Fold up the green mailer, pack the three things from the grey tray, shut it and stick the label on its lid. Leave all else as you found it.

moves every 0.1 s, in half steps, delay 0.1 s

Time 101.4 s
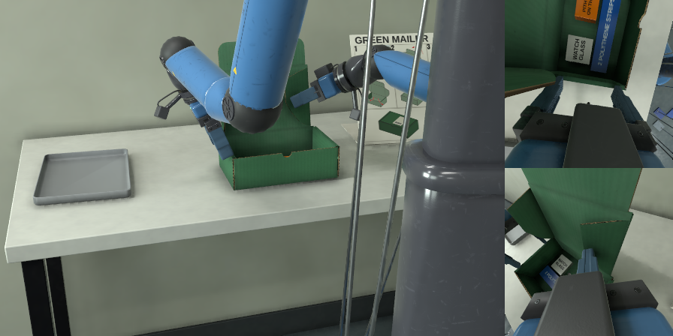C521 R522593609425550543550501586000e602560513 L481611577537592510525500403093e498564502

R498500509
hold
R499502501
R507502469
R515504433
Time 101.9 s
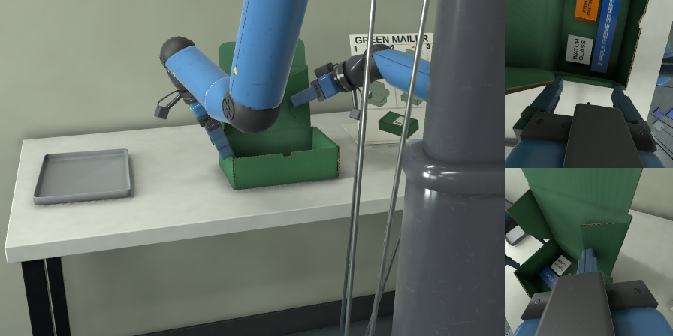C521 R522592609425550544551500586000e602559513 L481611577537592510525500403093e498564502

R530504422
R546502431500500497500
R561492451504500487500
R567482469510500474500
R550466484518500457500
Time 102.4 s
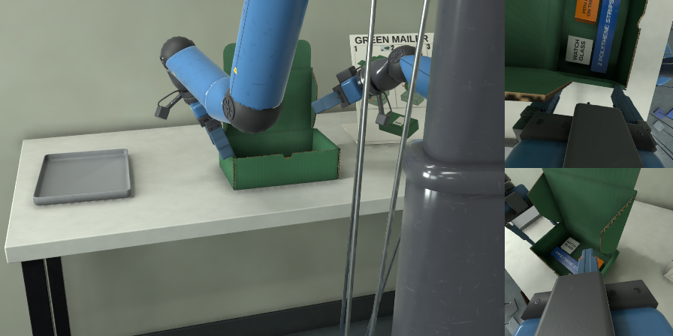C521 R533591592427552545551497586000e611567495 L481611577537592510525500403093e498564503

R531452493523502442500
R520452499522504444500
R514462502516504455500
R507478504509502476500
R500494503502502491500
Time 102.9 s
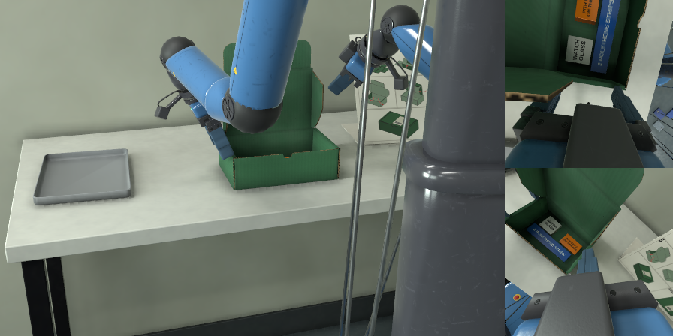C521 R543579588456569558542459581000e610567493 L481611577537592510525500403093e498564503

hold
hold
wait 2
R496504507
R495504509
R493504507
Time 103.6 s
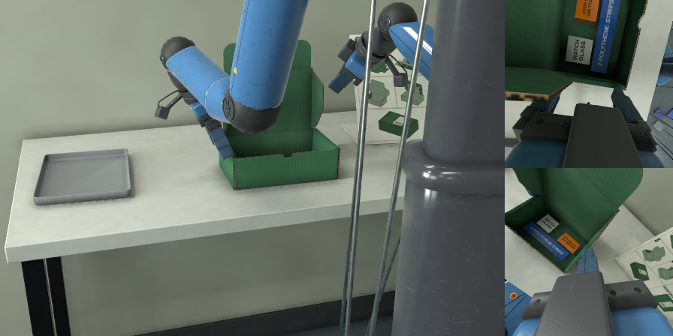C521 R543579589458569558542458580000e609567493 L481611577537592510525500403093e498564503

hold
hold
R498500509498496496540
R498490526498486479540
R501476544495474461540
